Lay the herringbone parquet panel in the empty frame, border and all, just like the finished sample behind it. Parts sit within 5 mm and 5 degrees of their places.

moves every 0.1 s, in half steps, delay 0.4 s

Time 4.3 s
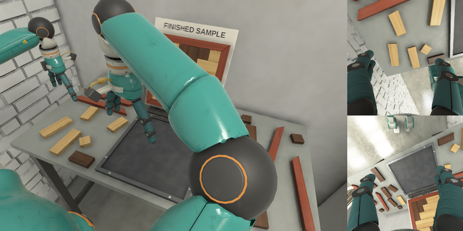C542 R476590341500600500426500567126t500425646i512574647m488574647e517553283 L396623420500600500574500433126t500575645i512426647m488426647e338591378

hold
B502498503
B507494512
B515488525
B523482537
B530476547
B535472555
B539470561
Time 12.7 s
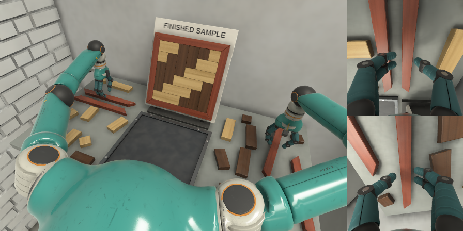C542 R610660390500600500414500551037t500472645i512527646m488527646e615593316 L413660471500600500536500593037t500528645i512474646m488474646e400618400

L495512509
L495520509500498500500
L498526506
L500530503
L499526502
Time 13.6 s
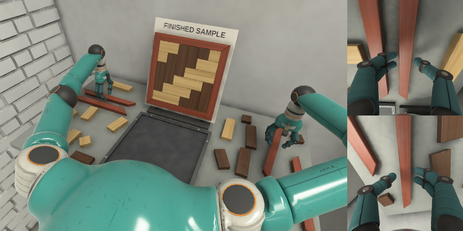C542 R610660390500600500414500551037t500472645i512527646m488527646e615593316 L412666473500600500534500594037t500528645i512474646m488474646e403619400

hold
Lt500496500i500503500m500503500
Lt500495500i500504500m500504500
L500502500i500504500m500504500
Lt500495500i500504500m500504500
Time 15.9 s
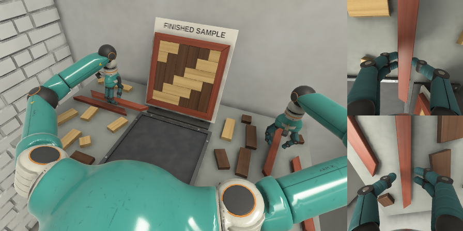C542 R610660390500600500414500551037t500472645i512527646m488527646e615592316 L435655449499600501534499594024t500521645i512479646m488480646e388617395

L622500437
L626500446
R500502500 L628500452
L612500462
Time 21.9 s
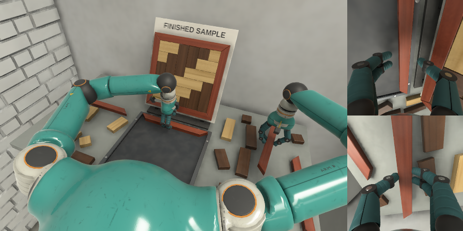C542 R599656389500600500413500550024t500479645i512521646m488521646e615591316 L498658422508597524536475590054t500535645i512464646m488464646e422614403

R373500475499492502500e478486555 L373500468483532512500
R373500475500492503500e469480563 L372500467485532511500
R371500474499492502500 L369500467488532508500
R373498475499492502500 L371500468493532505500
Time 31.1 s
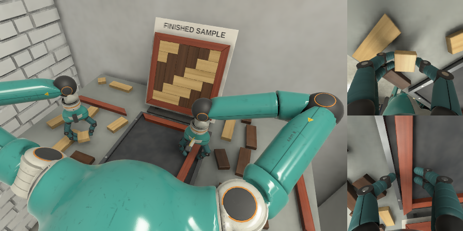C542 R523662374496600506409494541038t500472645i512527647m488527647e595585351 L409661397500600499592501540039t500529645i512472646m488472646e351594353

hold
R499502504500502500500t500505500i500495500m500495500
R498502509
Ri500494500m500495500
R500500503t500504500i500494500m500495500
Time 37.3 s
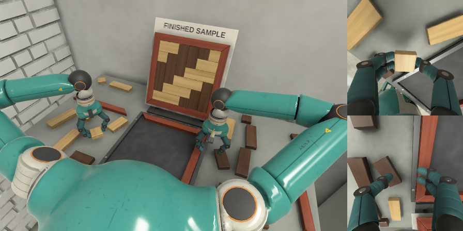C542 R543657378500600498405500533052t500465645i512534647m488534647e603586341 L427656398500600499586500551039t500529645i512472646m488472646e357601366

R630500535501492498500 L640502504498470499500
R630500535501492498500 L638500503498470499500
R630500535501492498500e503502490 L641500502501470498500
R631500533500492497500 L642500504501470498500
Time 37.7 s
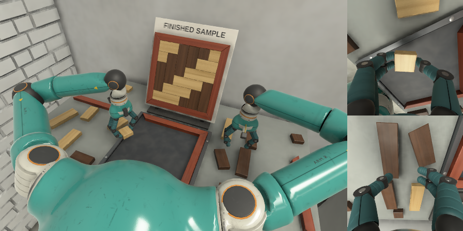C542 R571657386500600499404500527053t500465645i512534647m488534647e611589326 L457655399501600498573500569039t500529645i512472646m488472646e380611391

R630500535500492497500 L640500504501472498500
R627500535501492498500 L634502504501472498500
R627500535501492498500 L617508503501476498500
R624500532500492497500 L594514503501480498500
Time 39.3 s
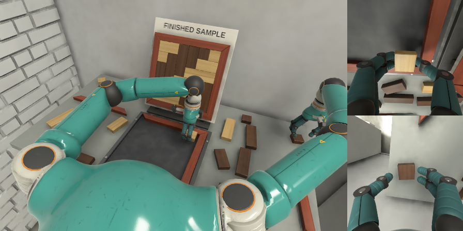C542 R643660405500600500401500512053t500465645i512534647m488534647e608600339 L521659401502600499535500594039t500529645i512472646m488472646e446612400

R497508503 L497506503500498503500
R495516506e496498507 L496512505
R495528506 L497520503500500503500
R497534503500502500500 L500526500
R500534500 L503528497
R500522500500500500500 L505524497
R500512500 L507518498
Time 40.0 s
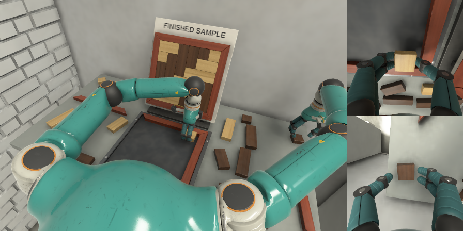C542 R643662406500600500401500512053t500465645i512534647m488534647e608601340 L520660402501600500534500594039t500529645i512472646m488472646e446613400

L506512499
L503506500
hold
hold
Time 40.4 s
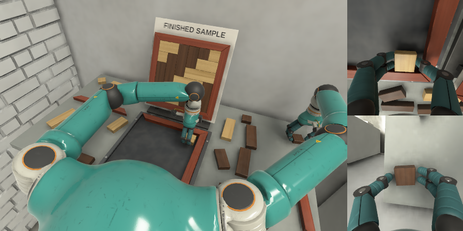C542 R643668406500600500401500513053t500465645i512534647m488534647e608603340 L520666402500600500534500594039t500529645i512472646m488472646e447616400

Rt500504500i500495500m500496500 Lt500489497i500509498m500509498
R500502500t500505500m500495500 L498496499503500500500t500496499i500503499m500503499
Ri500495500m500495500 L498492496512500495500t500501500i500499500m500499500
Rt500505500i500494500m500495500 L498488496522500489500t500502500i500498500m500498500
Rt500502500i500499500m500499500 L499488494527500489500t500503500i500497500m500497500
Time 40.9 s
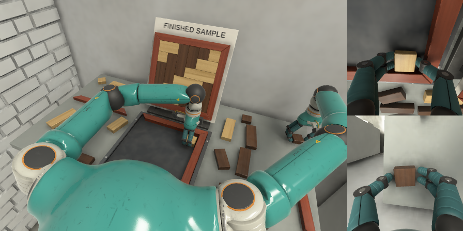C542 R643669406500600500401500513053t500465645i512534647m488534647e608603340 L521668401500600500534500594039t500529645i512472646m488472646e447616399

Rt500509498i500493498m500493498 L500488497526500490500
R500494500t500517495i500487496m500487497 L503492505518500494500i500498500m500498500
R500488500t500521493i500483495m500484495 L506498515508500496500t500501500
R500476500t500519494i500485496m500486496 L507502519503500500500i500499500
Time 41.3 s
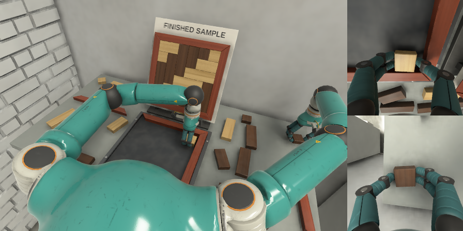C542 R643669406500600500401500513043t500469645i512529647m488530647e608603340 L521666401504600508534491594043t500531645i512471647m488471646e445615400

R500468500i500485496m500486496 L508504522
R500470500t500518495m500487497 L510504519
R501480498t500517495i500486496 L509504515
R500488500 L504502508
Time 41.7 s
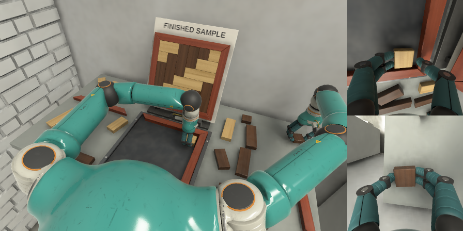C542 R643668406500600500401500513039t500471645i512528646m488528646e608603340 L522664402509597522533476591047t500532645i512468647m488468646e444613401

Rt500516496i500487497
Rm500488497 L500500503
hold
R500500500 Lt500503500i500499500m500499500
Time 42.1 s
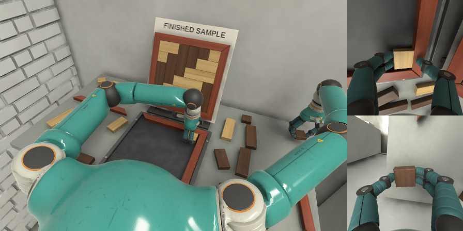C542 R643662406500600500401500513039t500471645i512528646m488528646e608601340 L523665406508597522533476591048t500533645i512467647m488467647e445613400

R494492501t500515495 L500494497
R486484501t500515496i500488497 L495484493
R460476501500502500500m500489498 L485470496497496500500
R432472501500504500500 L472462503496488502500
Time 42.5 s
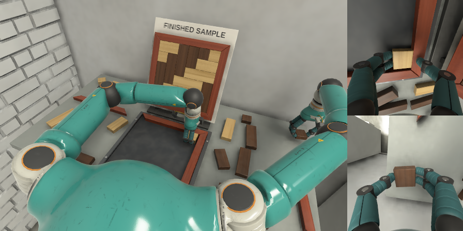C542 R642661406500600500401500513039t500471645i512528646m488528646e608600340 L524665407508597522533476591050t500533645i512466647m488466647e445613400

R401478501500506500500 L446468512493476502500
R379490501500506500500e507476472 L418482521487466503500
R372498501499506502500e501480486 L397494527483458504500
R368500502499508502500e494480501 L385496529482452503500
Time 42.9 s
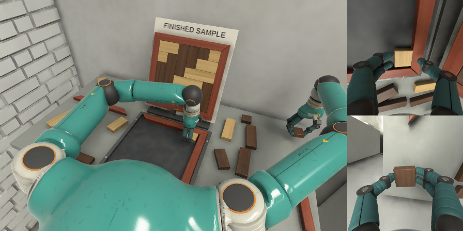C542 R637658406500600500401500514040t500471645i512528646m488528646e608598338 L522661406508597521531477592053t500535645i512466647m488466647e444612400

R367502501499508502500 L379500530482448500500
R368500500499506502500 L381500528482448500500
R369500501500506503500t500514496 L381500528484448500500
R371500502500508503500i500489497e478490536 L381500528488450498500
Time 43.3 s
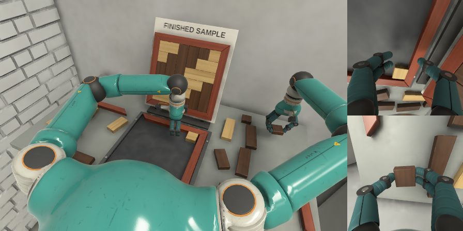C542 R611656406501600500402501518040t500471645i512528646m488528647e610593332 L503657410501599514506486599053t500536645i512466647m488466647e432610403

R368500502499508502500e471484541 L379500527494450498500
R367498501499506502500e465486549 L379500527497450500500
R368500500499506502500e459488552 L380502525499450502500
R369500501502508501500 L386502525499452502500
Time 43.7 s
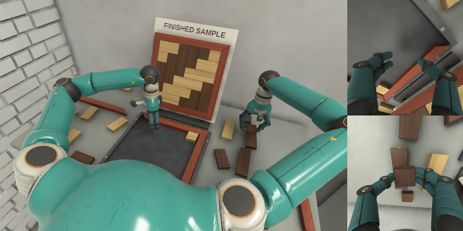C542 R580656406501600499403501524040t500471645i512528646m488528647e606590337 L474657416501600501463499593053t500536645i512466647m488466647e402612400

R369500501502508501500 L400502524499458502500
R368500500499506502500 L418506521502464501500
R369500501499506502500e429490561 L449512512502476501500
R374500502502508501500e423486556 L475514505500490500500
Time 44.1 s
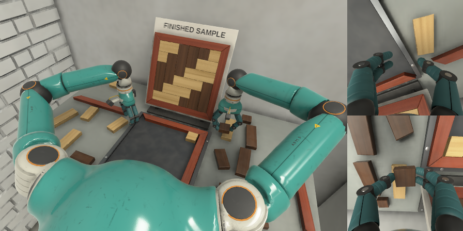C542 R555656406501600499404501529040t500471645i512528646m488528647e600588346 L451657421501600500435501576053t500536645i512466647m488466647e385611394

R391506500502506501500e431494546 L490510502500496500500
R410516499499504502500e438504540
R443518500
R472516500
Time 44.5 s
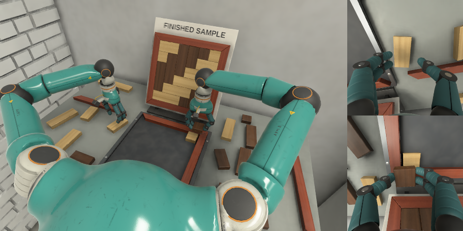C542 R524656406501600499406501534040t500471645i512528646m488528647e582585362 L436659424501600500420501560053t500536645i512466647m488466647e373609385

R492512501
R497504500502500501500
R500500500
hold
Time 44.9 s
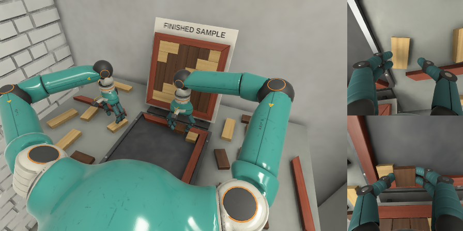C542 R510659406501600499407501536040t500471645i512528646m488528647e573586368 L435660425501600500419500559053t500536645i512466647m488466647e372609385

hold
hold
R500504500 L505502497499502502500
R500510500503500500500 L511506493
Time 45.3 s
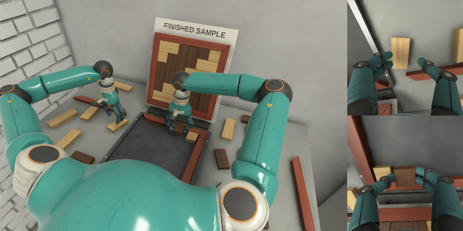C542 R510660406500600499407500536040t500471645i512528646m488528647e572587369 L435660424501600500419500559053t500536645i512466647m488466647e372609385

R502518501 L512512492
R502524501 L510520490
R500526503 L508528494
R503526505 L504532498
R503520505 L501528498
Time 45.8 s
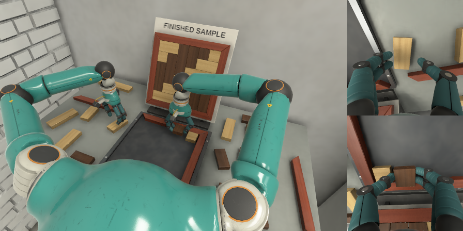C542 R510661406500600500407500536040t500471645i512528646m488528647e573587369 L437660424500600500420500560053t500536645i512466647m488466647e373610386

R502512504 L500518500
R500504503 L500508500
R500502503
hold
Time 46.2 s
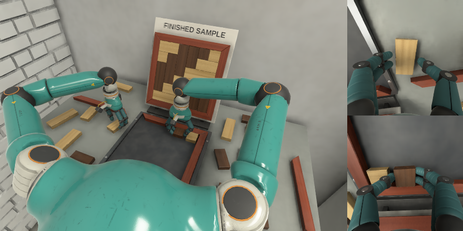C542 R510667407500600500407500536040t500471645i512528646m488528647e573590370 L438666423500600500420500560053t500536645i512466647m488466647e374612386

hold
R500498500t500510497i500492498m500492498 Lt500496500i500504500m500504500
R500496500500500497500t500504499i500497499m500497499 L500502500t500495500i500505500m500505500
R499492502495500488500t500499500i500501500m500501500 Li500505500m500505500
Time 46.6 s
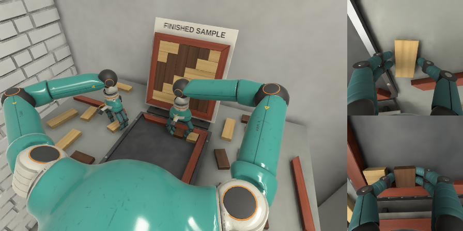C542 R510668408500600500407500536040t500471645i512528646m488528647e572591370 L438668423500600500420500560053t500536645i512466647m488466647e374613386

R496488502489500478500t500498500i500502500m500502500 Lt500496500i500505500m500505500
R493486502489500473500t500497500i500503500m500503500e437482520 Lt500496500i500505500m500505500
R497490500489500473500i500503500m500503500 Lt500499500i500501500m500501500
R507494498494500482500t500498500 L500494500t500491498i500507498m500507498
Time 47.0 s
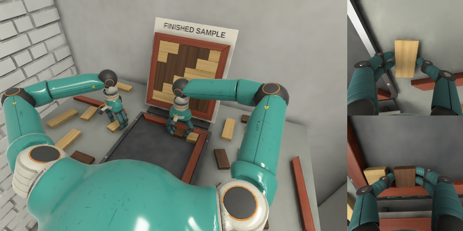C542 R511667408504600499407504536041t500470645i512529646m488529647e570591371 L438668422500600500420500560045t500532645i512469647m488469647e374613386

R515496494496500492500 L500486500t500482495i500513496m500513496
R522502492 L502476501t500478493i500516495m500516495e498484499
R523504491500500500500 L502468501t500481494i500514496m500514496e500482500
R519504493 L500470500t500481494i500515496m500515496e504484501
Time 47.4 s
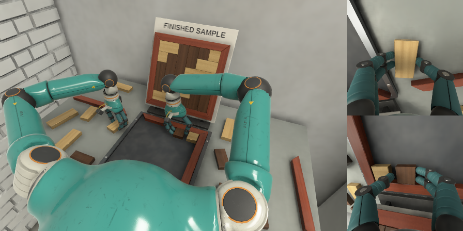C542 R510665408520598492409522535047t500468645i512531646m488531647e561588374 L438668422500600500420500560042t500531645i512471647m488471647e374614386

R515502494 L500478500t500482495i500514497m500514497
Lt500483495
R504504498 L500500500i500513497m500513497
Lt500484495
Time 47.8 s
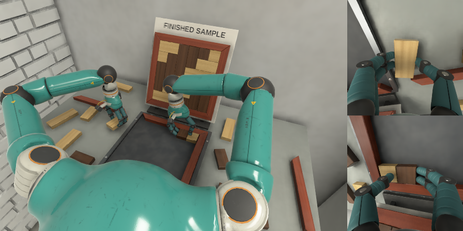C542 R515665406522597491409523535048t500467645i512532646m488532647e563588373 L438662422500600500420500560039t500529645i512473646m488473646e374610386

R503500500i500498500 Lt500485496i500512497m500512497
Rt500498500i500499500m500500499 L501498498500502500500
R499494502i500499500 L504492498500504500500
R496484502t500498500i500499500 L514484496500508500500
R504470495502496501500i500499500m500499500 L538474485500518500500
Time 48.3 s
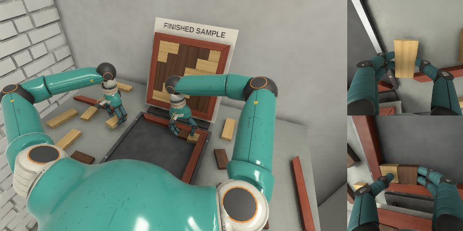C542 R516665406522597492409523535050t500467645i512534647m488534647e564587372 L438661423500600500420500560039t500529645i512472646m488472646e374610386

R518460484502492504500i500501500m500500501 L565470471500532500500
R544468466502486507500i500501500 L594478461500548500500
R565482447504478511500 L614492454499556502500
R583492434503472515500e612488424 L624498447499562502500
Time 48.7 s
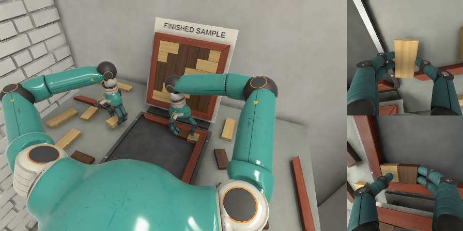C542 R516664406522597492409523535052t500465645i512534647m488534646e564587372 L439659422500600500422500562039t500529645i512472646m488472646e375609387

R594498427502468517500 L626498446500564500500e611504542
R595500423502468517500 L624498447501564498500
R592498426502470517500 L626498448501564498500
R581504437499474514500 L624502447498562499500e621484514
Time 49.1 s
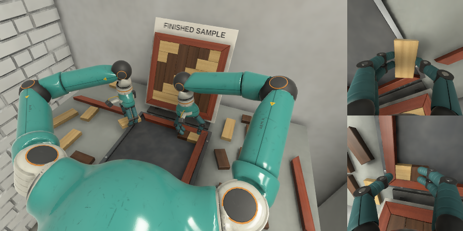C542 R524657399518598496405518526053t500465645i512534647m488534647e576583365 L458655415500600499445500584039t500529645i512472646m488472646e388610395

R565508450498478509500 L620502449500560500500e618476504
R541514466499486504500 L604506456500552500500e605486496
R521516484499492502500 L582514464498542499500
R507510495 L552516478500528497500
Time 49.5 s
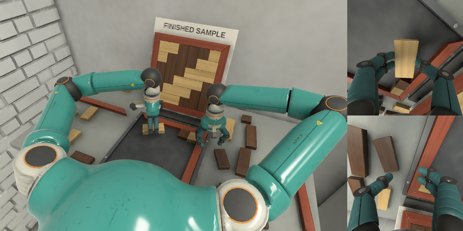C542 R543657383505600501400505503053t500465645i512534647m488534647e601584342 L485655404499600500490500600039t500529645i512472646m488472646e413611402

L526520490500514497500
L510510498501506498500
hold
hold
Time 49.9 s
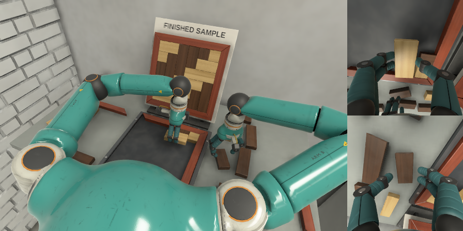C542 R553659376500600501400500491053t500465645i512534647m488534647e609587329 L508656394498600500529500596039t500529645i512472646m488472646e436608402

hold
hold
R499508502500504500500 L504506498498498499500
R499516502499506502500 L508512496
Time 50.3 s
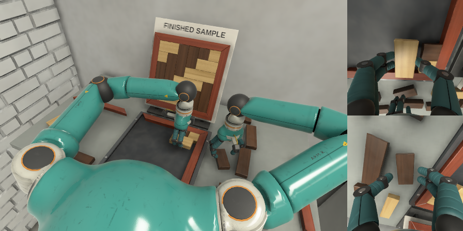C542 R553660375500600500400500491053t500465645i512534647m488534647e610587329 L511659393499600501536500593039t500529645i512472646m488472646e439609401

R499528502 L508520496501498498500
R502536501500502500500 L505526497501498498500
R500534500 L503528497
R500522500 L504524498
R500512500 L507518498
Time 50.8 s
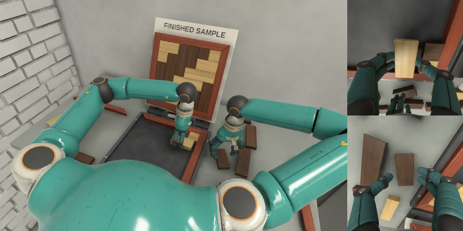C542 R553662376500600500400500494053t500465645i512534647m488534647e609588329 L512661392500600500535500594039t500529645i512472646m488472646e439610401

R500504500 L507512498
hold
hold
hold
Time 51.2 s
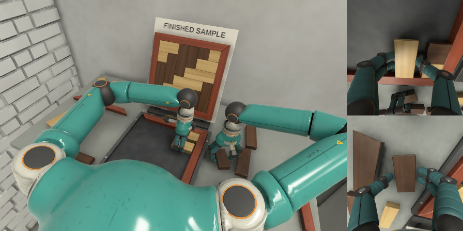C542 R553668376500600500400500494053t500465645i512534647m488534647e609590331 L513666392500600501534499594039t500529645i512472646m488472646e440613401

Rt500505500i500495500m500495500 Lt500493498i500506499m500506499
R500502500 L500498500503500500500t500501500i500501500m500501500
Ri500495500m500495500 L500492497512500495500t500502500i500498500m500498500
Rt500505500i500495500m500494500 L498488496522500489500t500502500i500497500m500497500
Rt500502500i500498500m500498500 L498488496527500489500t500502500i500496500m500497500
R500498500t500511498i500492498m500491498 L500490497526500490500
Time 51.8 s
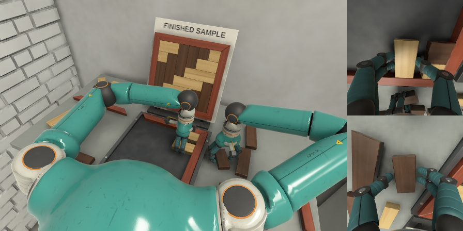C542 R553669376500600500400500494052t500465645i512534647m488534647e609590331 L514667392500600501534499594040t500529645i512472646m488472646e441614401

R500494500t500519494i500486496m500485496 L503492505519500493500m500498500
R500486500t500521493i500484495m500484495 L506496515
R500476500i500485496m500484496 L506502521
R500470500t500517495i500486497m500485496 L508504522
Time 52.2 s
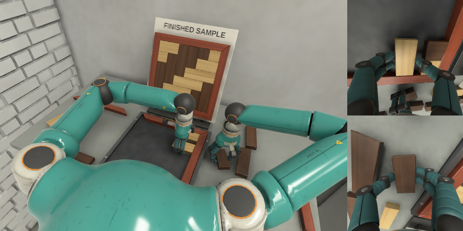C542 R553669376500600500400500494042t500470645i512529647m488529647e610590331 L514665392506599514534485593045t500532645i512470647m488470647e439612402

R500470500t500516495i500487497m500486496 L507504519
R500478500 L509504515
R500488500t500515496i500488497m500487497 L504502508
hold
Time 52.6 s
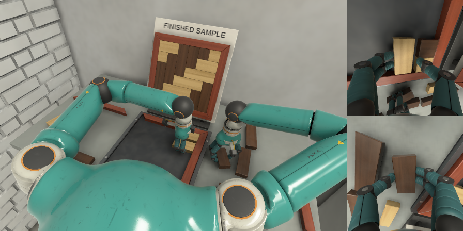C542 R553665376500600500400500494039t500472645i512528646m488528647e610589330 L515664395509597523533476591048t500533645i512468647m488468647e439610402

Rt500514496
Rm500488497
Lt500503500i500499500m500499500
L500494497
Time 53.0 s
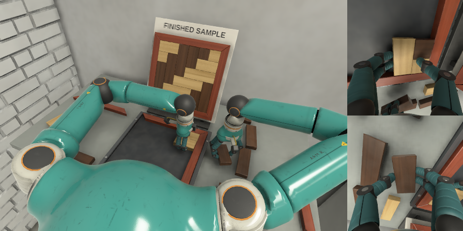C542 R553661376500600500400500494039t500472645i512528646m488528647e610588329 L516665397508597522533476591049t500533645i512467647m488467647e439611401

L495484493i500499500m500499500
L484470494499506502500m500499500
R499498502 L468462497496512502500
R495492503500502500500 L438468500492522504500
R486484507500504500500 L408482502488534505500
R463474519500508500500e478482533 L385494501485542509500
